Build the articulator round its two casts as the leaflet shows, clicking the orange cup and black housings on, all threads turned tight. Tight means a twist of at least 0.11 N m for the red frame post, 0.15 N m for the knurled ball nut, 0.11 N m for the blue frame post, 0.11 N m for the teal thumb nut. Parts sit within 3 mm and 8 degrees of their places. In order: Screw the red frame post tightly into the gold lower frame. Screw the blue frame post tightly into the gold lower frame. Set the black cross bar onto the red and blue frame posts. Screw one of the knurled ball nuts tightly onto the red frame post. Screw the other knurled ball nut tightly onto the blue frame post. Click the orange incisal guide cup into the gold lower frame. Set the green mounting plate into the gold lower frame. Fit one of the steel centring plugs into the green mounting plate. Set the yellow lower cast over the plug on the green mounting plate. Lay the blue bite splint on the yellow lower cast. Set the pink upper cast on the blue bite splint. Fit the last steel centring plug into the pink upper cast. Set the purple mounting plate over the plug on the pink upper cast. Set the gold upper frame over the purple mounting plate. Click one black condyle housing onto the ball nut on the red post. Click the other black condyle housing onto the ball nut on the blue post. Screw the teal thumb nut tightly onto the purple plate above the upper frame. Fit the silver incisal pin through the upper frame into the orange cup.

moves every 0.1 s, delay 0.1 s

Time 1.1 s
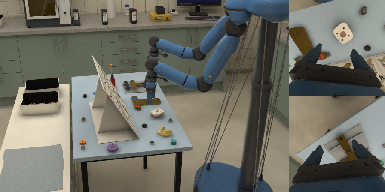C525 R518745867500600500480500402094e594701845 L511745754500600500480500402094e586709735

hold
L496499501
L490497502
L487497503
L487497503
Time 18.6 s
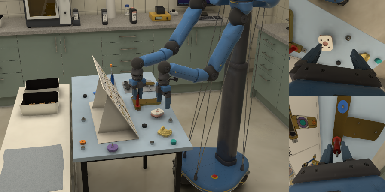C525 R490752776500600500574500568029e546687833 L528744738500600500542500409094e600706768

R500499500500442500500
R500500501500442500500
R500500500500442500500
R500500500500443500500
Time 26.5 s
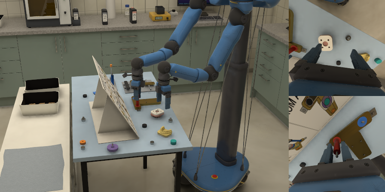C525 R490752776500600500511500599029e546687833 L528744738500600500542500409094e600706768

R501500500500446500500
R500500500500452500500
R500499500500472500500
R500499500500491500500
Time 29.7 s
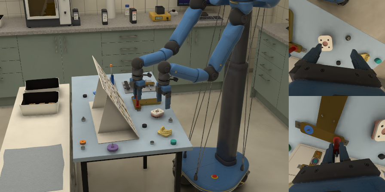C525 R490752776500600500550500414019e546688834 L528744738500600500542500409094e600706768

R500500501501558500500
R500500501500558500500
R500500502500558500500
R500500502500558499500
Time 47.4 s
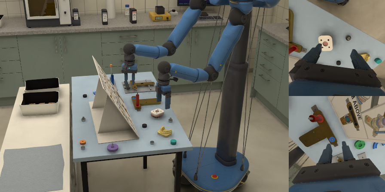C525 R475738805500600499400500501034e541693848 L528744738500600500542500409094e600706768

R475500548501477500500
R475500548500477500500
R475501548500477500500
R475501549500477501500
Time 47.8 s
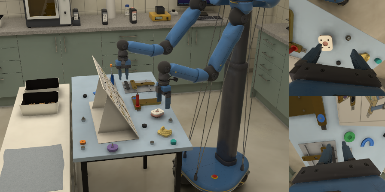C525 R464738827501600500406500466034e536693858 L528744738500600500542500409094e600706768

R474500549500477501500
R475500548500477500500
R476500545501478500500
R478500543501479500500
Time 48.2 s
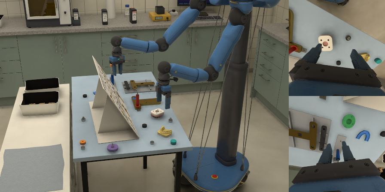C525 R453738848500600500423500436034e530690867 L528744738500600500542500409094e600706768

R481500537500482500500
R484500530500485501500
R488500522500489501500
R492499515500493500500
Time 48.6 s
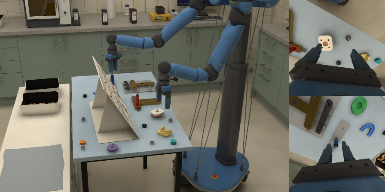C525 R445739862500600499440500420034e525686872 L528744738500600500542500409094e600706768

R497499508501496500500
R499499502
hold
hold
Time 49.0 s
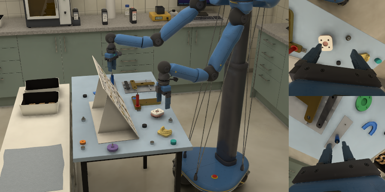C525 R444738864500600500443500418034e524685873 L528744738500600500542500409094e600706768

hold
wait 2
R500507500
R500515499
R501521499
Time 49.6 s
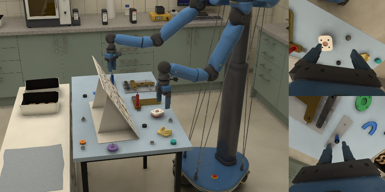C525 R444741864500600500443500418034e524685873 L528744738500600500542500409094e600706768

R501523500
R500523500
R500520500
R500515500
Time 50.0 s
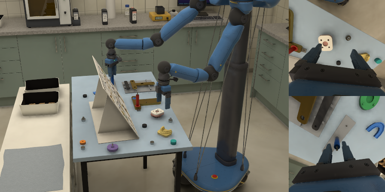C525 R444751864501600500443501418034e523685873 L528744738500600500542500409094e600706768

R501511500
R501505500
hold
hold
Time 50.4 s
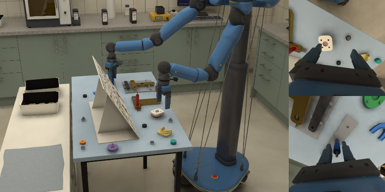C525 R445755864500600500443500418034e523685873 L528744738500600500542500409094e600706768

R500500500499500500466
hold
hold
hold
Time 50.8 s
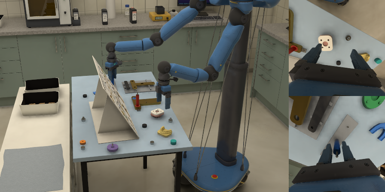C525 R445755864500600499443500418034e523685873 L528744738500600500542500409094e600706768

hold
hold
hold
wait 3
R500491500
